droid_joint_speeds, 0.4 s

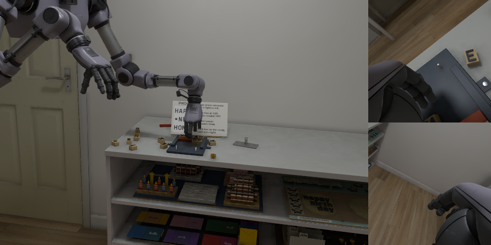R joints 12 36 131 -147 99 -157, 430 -247 345, 0 0 -100, 100 0 0, 96, tips 15 -12 123, 26 105 124, 5 106 125, -16 106 122, -40 102 103. L joints 16 16 77 33 -89 -78, 463 370 69, -8 32 -94, -25 91 33, 38, tips 15 -20 124, 23 -73 125, 5 -73 125, -11 -40 66, -27 -37 60. Torso joints 783. Base. Camera 1122 -1139 558, -40 88 -26, 90 42 4

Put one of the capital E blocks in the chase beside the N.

[0.00, 0.00, 0.00, 0.00, 0.00, 0.00, 0.00, 0.000, 0.000, 0.000, 0.000, 0.000, 0.000, 0.000, 0.000, 0.000, 0.000, 0.000, 0.000, 0.000, 0.000, 0.000, -0.91, 0.33, 0.96, 0.70, 0.41, 0.52, 0.59, 0.000, 0.000, 0.000, 0.000, 0.000, 0.000, 0.000, 0.000, 0.000, 0.000, 0.000, 0.000, 0.000, 0.000, 0.000, 0.000, 0.000, 0.000, 0.000]
